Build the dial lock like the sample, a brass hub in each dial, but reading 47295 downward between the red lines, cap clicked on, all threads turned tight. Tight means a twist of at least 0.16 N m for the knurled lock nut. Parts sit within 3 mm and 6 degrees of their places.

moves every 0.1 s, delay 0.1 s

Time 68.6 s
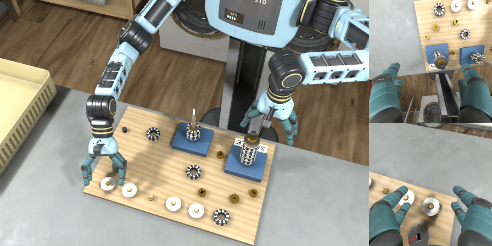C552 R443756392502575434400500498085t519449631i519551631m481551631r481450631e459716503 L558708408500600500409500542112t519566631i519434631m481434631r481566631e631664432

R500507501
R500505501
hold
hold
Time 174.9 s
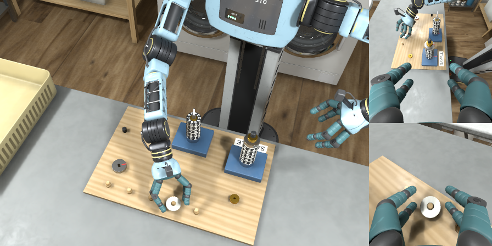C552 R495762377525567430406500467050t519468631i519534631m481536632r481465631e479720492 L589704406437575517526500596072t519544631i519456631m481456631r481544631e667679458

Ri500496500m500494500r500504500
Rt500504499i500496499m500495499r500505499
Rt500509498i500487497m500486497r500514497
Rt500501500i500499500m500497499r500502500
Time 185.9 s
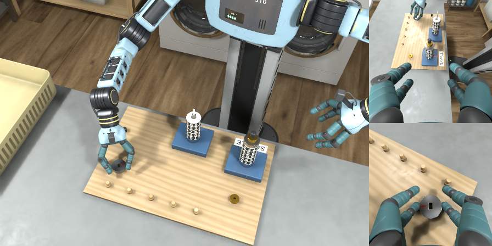C552 R450764408517576437404500473040t519473632i519529632m481530632r481471631e455725518 L589704406437575517526500596072t519544631i519456631m481456631r481544631e667679458

Rt500510497i500487496m500484496r500516496
Rt500516494i500476491m500473491r500528491
Rt500516494i500476490m500471489r500530490
Rt500494502i500508502m500496500r500505500
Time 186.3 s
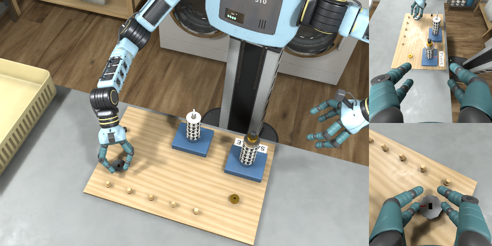C552 R449764408517576437404500473018t519482629i519516629m481528631r481471631e455725518 L589704406437575517526500596072t519544631i519456631m481456631r481544631e666679458

Rm500495500r500505501
Rm500494500r500506501
R500500502i500509503m500492500r500508500
R500498501m500491499r500509499
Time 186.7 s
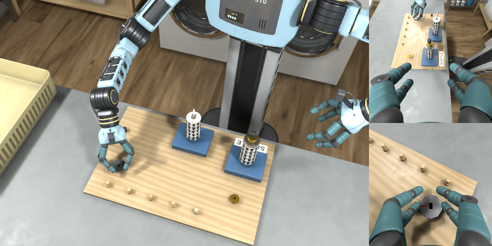C552 R450764408517576437404500473027t519478630i519521630m481530632r481471632e455725518 L589704406437575517526500596072t519544631i519456631m481456631r481544631e666679458

R500494501m500489498e496496500
R501489501r500510498
R503483502499498500500m500488497r500511498
R510476505499493500500m500487497r500512497
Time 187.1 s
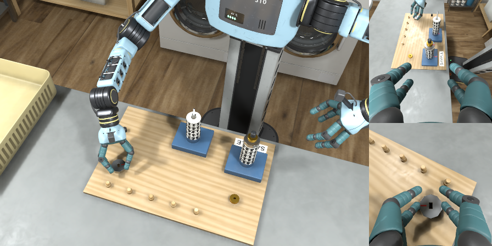C552 R450763408517576437404500473031t519477631i519524631m481529632r481471632e454724518 L589704406437575517526500596072t519544631i519456631m481456631r481544631e666679458

R518469507499489500500m500486497r500513497
R529462511500484500500m500485497
R538458513500480500500m500484496r500514496
R544455516500478499500r500515496
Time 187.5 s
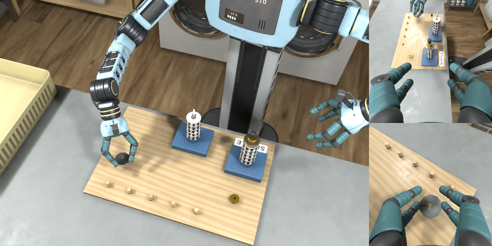C552 R455753410524575439407499463031t519476631i519524631m481529632r481471632e452722519 L589704406437575517526500596072t519544631i519456631m481456631r481544631e667679458

R546455518500477499500m500483495r500516495
R547455519501476499500m500482495r500517495
R548455520500476500500r500518495
R549456521500476500500m500481494
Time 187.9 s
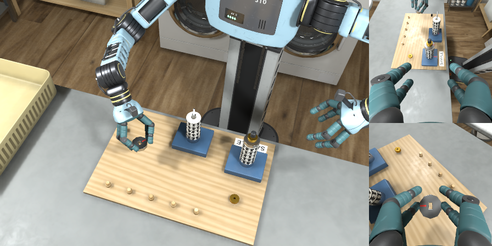C552 R471738416539575447420500441031t519476631i519524631m481528632r481471632e451720518 L589704406437575517526500596072t519544631i519456631m481456631r481544631e667679458

R549458522500476500500m500480494r500519494
R549459523501476499500r500520494
R550461525501476499500m500479494r500521494
R551466527500476499500m500479493r500522494
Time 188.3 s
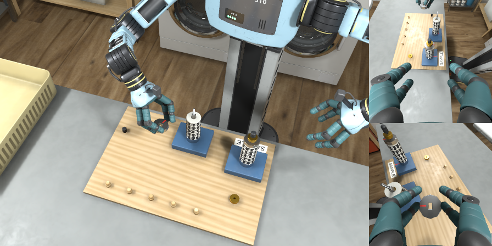C552 R488724423552576460439499421031t519476631i519524631m481528632r481471632e451716514 L589704406437575517526500596072t519544631i519456631m481456631r481544631e666679458

R550473527500477500500m500478493r500523493
R543484525500480500500m500477493
R535495521500484499500m500477493r500524493
R523502514500490499500m500476492r500525492
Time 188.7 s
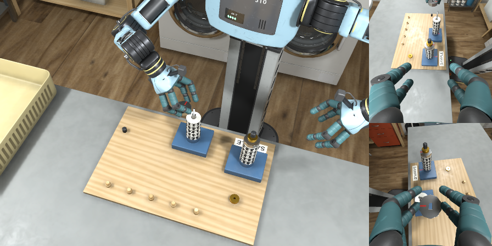C552 R505714433560576475462499408031t519476631i519524631m481528632r481471632e453714508 L589704406437575517526500596072t519544631i519456631m481456631r481544631e666679458

R513505509500494499500r500526492
R505506504m500475491r500527491
R501506503m500474491
R499504502r500528491
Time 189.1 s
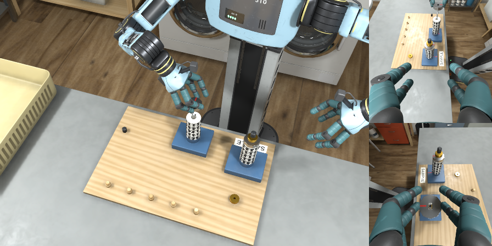C552 R511716436563575481471500404031t519476631i519524631m481528632r481471632e455716508 L589704406437575517526500596072t519544631i519456631m481456631r481544631e666679458

R499503502m500473490r500529490
R499502501r500530490
Rm500472490
Rm500471489r500531489
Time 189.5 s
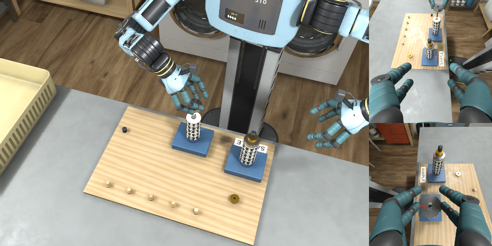C552 R511717436563575481471500404031t519476631i519524631m481528632r481472632e455717508 L589704406437575517526500596072t519544631i519456631m481456631r481544631e666679458

R500500502r500532488
Rm500470489
Rr500533488
Rm500469488r500534487
Rt500493500i500507500m500475490r500528489
R499502501t500490501i500510500m500478492r500524491
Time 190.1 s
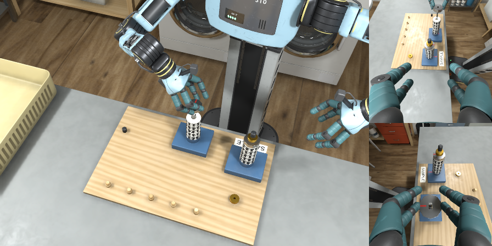C552 R511718436563575481471500404032t519476631i519524631m481528632r481472632e455717508 L589704406437575517526500596072t519544631i519456631m481456631r481544631e667679458

R499505501500499500500t500491500i500509500m500480492r500523491
R499510502m500480492r500522492
R500514502m500480493r500520493
R500517502m500481493r500519493
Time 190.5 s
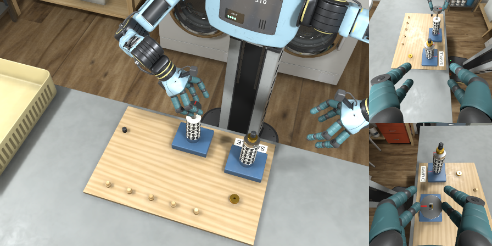C552 R511720436563575481472500404050t519467631i519533631m481529630r481473631e455717509 L589704406437575517526500596072t519544631i519456631m481456631r481544631e667679458

R500518501m500482494r500518494
R499517502r500517494
R499514502m500483495r500516495
R499511502m500484496r500515495
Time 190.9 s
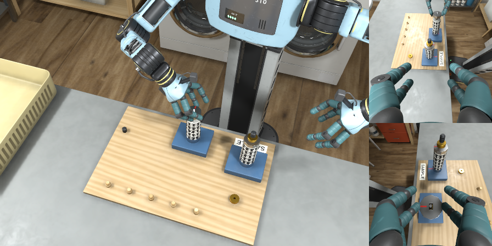C552 R511726436563575481472500404051t519466631i519534631m481529630r481472630e455720511 L589704406437575517526500596072t519544631i519456631m481456631r481544631e666679458

R500509501m500485497r500514496
Rm500486497r500513496
Rm500487498r500512497
R499500502m500488498r500511497
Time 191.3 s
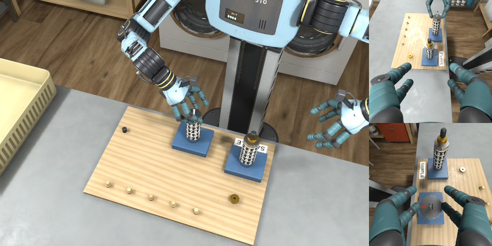C552 R511729436563575481472500404051t519466631i519534631m481529630r481472630e456721512 L589704406437575517526500596072t519544631i519456631m481456631r481544631e666679458

Rm500489498r500510498
Rm500490498
Rt500495500i500505500m500495499r500504499 L499500501i500501500m500501500r500499500
Rt500490500i500510500m500503501r500496500 L495503500500499500500t500496500i500508500m500508500r500492500
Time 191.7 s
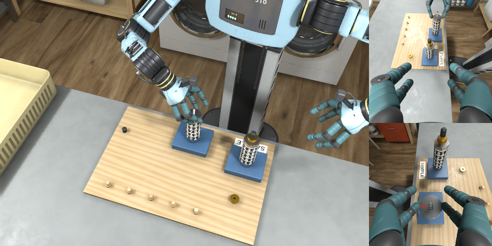C552 R511730436563575481472500404051t519466631i519534631m481529630r481471630e456721513 L589704406437575517526500596072t519544631i519456631m481456631r481544631e666679458

Ri500510500m500506501r500493501 L489508497t500499500i500501500m500501500r500499500
Rt500494500m500509501r500491501 L478517493500497500500t500494500i500509500m500509500r500491500
R498499501m500511500r500489501 L469526488500495500500t500501500i500498500m500498500r500502500
R493497503m500510500r500491500 L461534484500493500500t500501500
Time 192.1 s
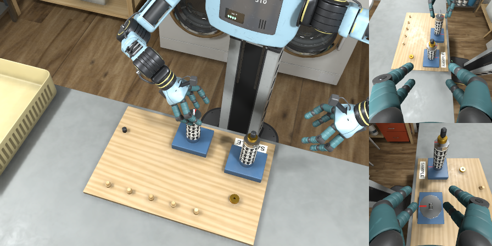C552 R511729436563575481472500404070t519457631i519543631m481535631r481464631e456721513 L585708404436575516524500597063t519540631i519462631m481462631r481538631e665679457

R485494506r500493500 L457538482500491500500t500502500e480492478
R472489512m500504500 L456541481499490500500e477493475
R459484519 L455541482499488500500
R449482526 L455542483499487500500
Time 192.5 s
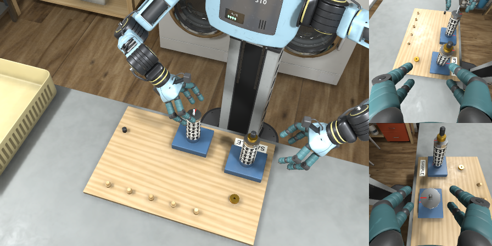C552 R505727438563575481472500404071t519456631i519544631m481543631r481457631e454721514 L570721396435575510515499599067t519542631i519459631m481459631r481541631e659677449

R445481531 L455542483499486500500
R445482535 L455543484499486500500
R446482538 L455543484499485501500
R447482540e480482538 L456543486499484501500
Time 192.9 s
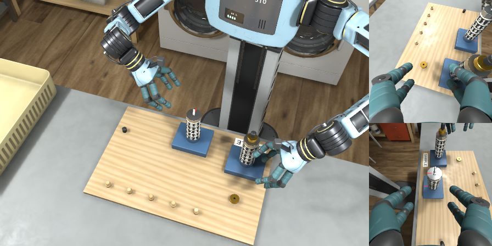C552 R486721448563575481471499404071t519456631i519544631m481544631r481456631e446717524 L555736390435576500499499600067t519542631i519458631m481459631r481542631e649677440

R448480541e479474539 L458542487499483501500
R450480539e481471539 L464537490499485500500
R453482537 L471531493499487500500
R464486530e491479527 L482522496499491500500
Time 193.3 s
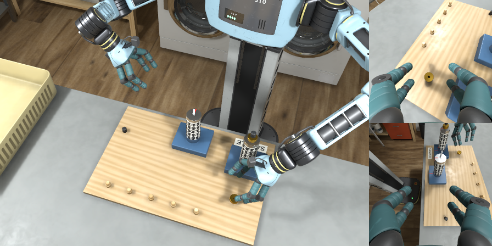C552 R468714461563575481471499404071t519456631i519544631m481544631r481456631e439709538 L541750385436576489482499598068t519542631i519458631m481459631r481542631e636679432

R475490521e493481520 L491516498
R488495512e496487511 L498511499
Re498493504 L501509500
R500499502 L501507500
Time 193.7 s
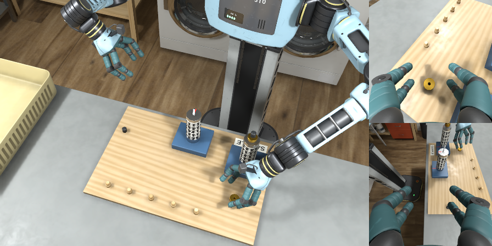C552 R459711468563575481472499404071t519456631i519544631m481544631r481456631e436702547 L537756384436576484476500597068t519542631i519458631m481459631r481542631e630680430

L500505501
L500504501
hold
L501501501
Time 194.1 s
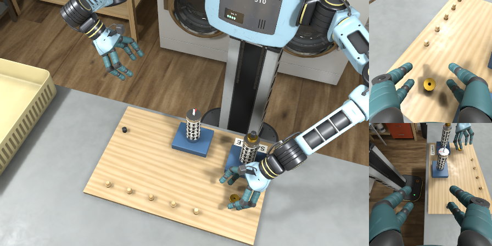C552 R459711468563575481472500404071t519456631i519544631m481544631r481456631e436701547 L537758383436576484476500597068t519542631i519458631m481459631r481542631e630681430

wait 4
R502500500 L502500500
hold
hold
L501499501
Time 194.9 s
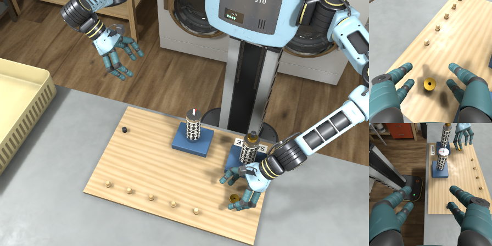C552 R459711468563575481472500404071t519456631i519544631m481544631r481456631e436702547 L537759383436576484476500597068t519542631i519458631m481459631r481542631e630682430

hold
hold
L501502501t500489500i500512500m500512500r500488500
L501505501
L501510501t500488500i500512500m500512500r500488500
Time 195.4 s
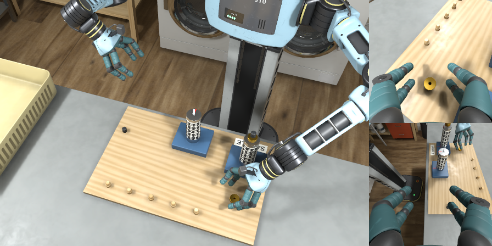C552 R459711468563575481472500404071t519456631i519544631m481544631r481456631e436702547 L538759383436576484476500597058t519537631i519463631m481463631r481537631e630682430

L501512501t500488500i500512500m500512500r500488500
L501512501t500488500i500512500m500512500r500488500
L500509501t500494500i500506500m500506500r500494500
Lt500493498i500510497m500510497r500490497
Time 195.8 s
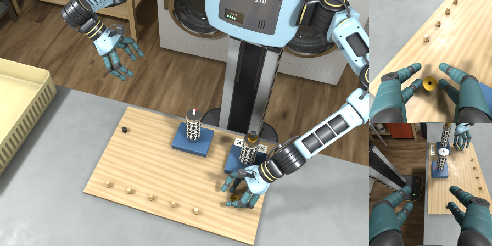C552 R459711467563575481472500404071t519456631i519544631m481544631r481456631e436702547 L538763383436576484476500597030t519522631i519477631m481477631r481523631e629684429

L501502501t500487495i500520493m500520493r500480493
Lt500481491i500529486m500530486r500470486
Lt500484493i500525488m500530486r500470486
Lt500492497i500513493m500528487r500472487
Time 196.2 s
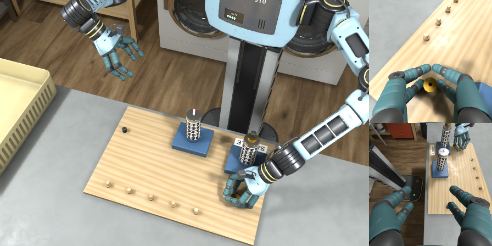C552 R459711468563575481472500404071t519456631i519544631m481544631r481456631e436702547 L538764383436576484476500597000t519508626i519496624m481481630r481519630e629685429

Lt500500501i500501500m500520492r500480492
Lt500507503i500492504m500510497r500490497
L500498501t500512504i500484506m500502500r500499500
L500494501t500510503
L500489501t500501500i500496501m500509497r500491497
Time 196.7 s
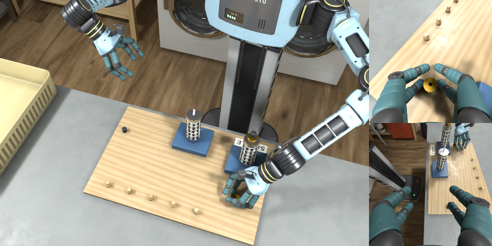C552 R459711468563575481472500404071t519456631i519544631m481544631r481456631e436702547 L538764383436576484476500597012t519516629i519488628m481479631r481521631e629685429

L498479502t500491497i500512495m500519493r500481493e501486499
L495469505t500483493i500524488m500529486r500471486e500480500
L486459511t500486494i500522489m500529486r500471486e497472500
L479452519t500493497i500511494m500527487r500473487
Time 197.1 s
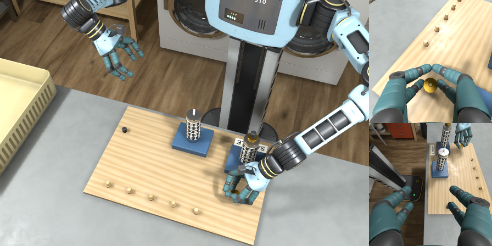C552 R459711467563575481472500404071t519456631i519544631m481544631r481456631e436702547 L536756384436575484475500597000t519508626i519497624m481481630r481519630e629681429

L474450527t500501501i500499501m500518493r500482493e493470501
L473450534t500507503i500490504m500508497r500492497e493469503
L474452538t500512504i500484506m500501500r500499500e493474503
L475454542t500508503i500489504m500504499r500496499e495476504
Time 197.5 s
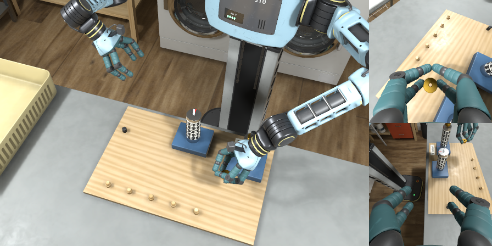C552 R459711468563575481472500404071t519456631i519544631m481544631r481456631e436702547 L527740393436576484475500597003t519512628i519493626m481480630r481520630e628670430

L477456545t500499499i500500499m500512496r500488496e493478504
L478459548t500489496i500514494m500521492r500479492e491476505
L479462550t500484493i500523489m500529487r500471487e488472507
L479466553m500528486r500472486e485473507
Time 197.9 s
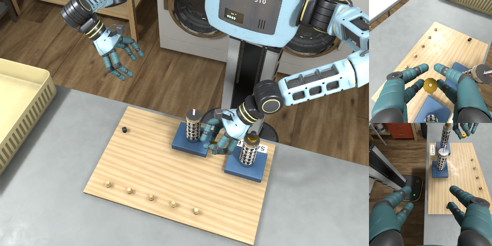C552 R459711467563575481472500404071t519456631i519544631m481544631r481456631e436702547 L519725408437576484475500597003t519511627i519492626m481481630r481519630e626661432

L479471556500500500500t500495498i500508496m500525488r500475489e481473508
L479477557t500502501i500498501m500516494r500484494e477476507
L480487552t500509503i500488504m500506498r500494498e474480506
L482495544t500510504i500485506m500501501r500499501e474486505
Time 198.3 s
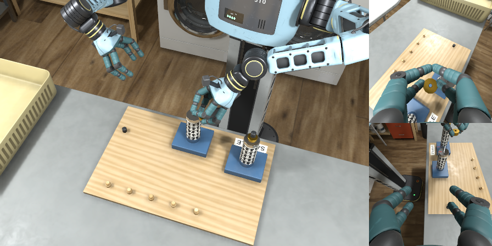C552 R459711468563575481472500404071t519456631i519544631m481544631r481456631e436702547 L511715427437576483475501597000t519510627i519496625m481481630r481519630e620651434

L488502530i500487506r500498501
L493505517t500503502m500503501r500497501
L498505507m500504500r500496500
L501505502m500505500r500495500
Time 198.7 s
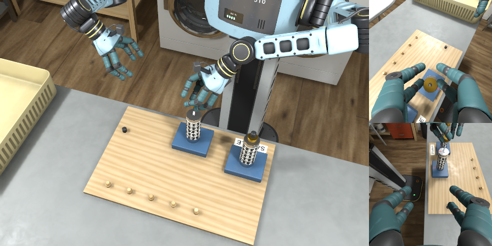C552 R459712468563575481472500404071t519456631i519544631m481544631r481456631e436702547 L506716436437576483475500597020t519518631i519482631m481479632r481521632e612647436

L502504501t500499500i500501500m500505499
L502504501i500501500m500506499r500494499
Lm500506498
Lm500507498r500493498
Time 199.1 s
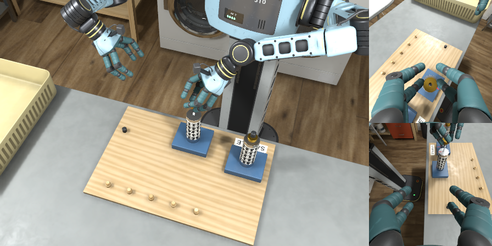C552 R459711468563575481472500404071t519456631i519544631m481544631r481456631e436702547 L506717437437576484475500597019t519518631i519483631m481480632r481520633e611648435

L501500500m500507497r500493497
Lm500507497r500492497
Lm500508497r500492497
Lr500492497
Lr500492497
Lt500504500i500496500m500505497r500495497
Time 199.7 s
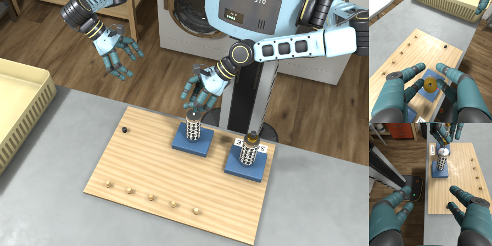C552 R459711468563575481472500404071t519456631i519544631m481544631r481456631e436702547 L505717436437576484475500597019t519517631i519483631m481480632r481520632e611648435

L500502500r500496497
L499504500m500504497
L499507500m500504498r500496498
L500510500
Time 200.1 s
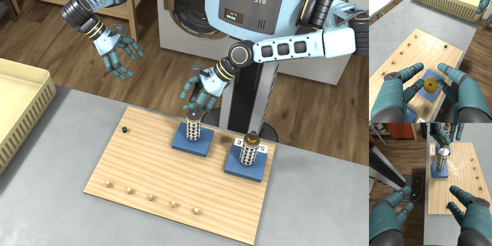C552 R459711468563575481472500404071t519456631i519544631m481544631r481456631e436702547 L505718436437576484475500597026t519521631i519479631m481480630r481520630e611648435

L501513500
L502515500m500503499r500497499
L502513501
L502510501m500503500
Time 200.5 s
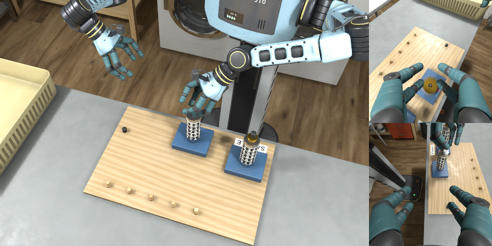C552 R459711468563575481472500404071t519456631i519544631m481544631r481456631e436702547 L505723436437576484475500597026t519521631i519479631m481480630r481520630e609650434

L502505501r500497500
Lm500503500
Lr500498500
Lm500503500
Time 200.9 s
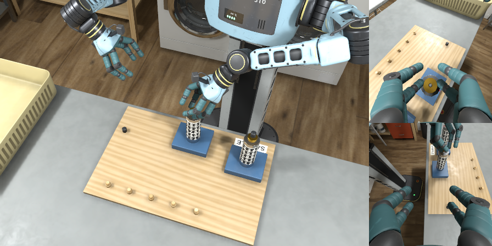C552 R459711468563575481472500404071t519456631i519544631m481544631r481456631e436702547 L505725436437576484475500597026t519521631i519479631m481479631r481520631e609652433

Lm500502500
hold
Lr500498500
hold
Lr500499500
Lm500502499
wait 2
Lt500507501i500493500m500494500r500506500
L502500501500499500500t500507500m500492500r500508500
L502500501501498498500m500492500
L502500501501496496500m500496500r500504500
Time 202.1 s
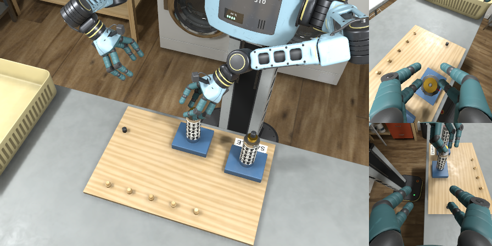C552 R459711468563575481472500404071t519456631i519544631m481544631r481456631e436702547 L505725436437576483475500597037t519527631i519474631m481474631r481526631e609652433

L502500501502493491500r500501500
L502500501503490488500e479487508
L502500501505488485500
L502500502506487484500
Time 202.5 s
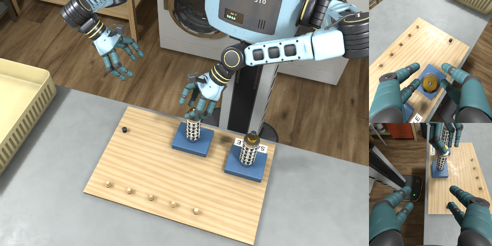C552 R459711468563575481472500404071t519456631i519544631m481544631r481456631e436702547 L505726436447582481466500594040t519528631i519472631m481472631r481528631e605649434

L502501502507486483500
L502501502508486483500
L503501501509485484500
L503501502509486485500
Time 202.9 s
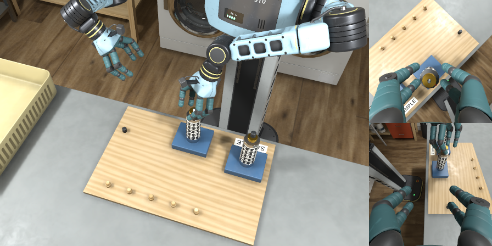C552 R459711468563575481472500404071t519456631i519544631m481544631r481456631e436702547 L506726437468593482451500587040t519528631i519472631m481472631r481528631e596647437

L504502501510486485500
L504502501510486485500
L504502501511486486500
L504502501510487487500
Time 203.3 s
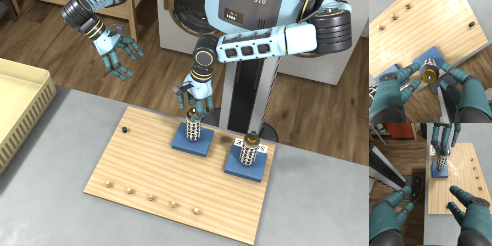C552 R459711468563575481472500404071t519456631i519544631m481544631r481456631e436702547 L507727437487599490437500578040t519528631i519472631m481472631r481528631e588649437

L503501500509490490500
L503501500506493493500
hold
L502500501501498499500
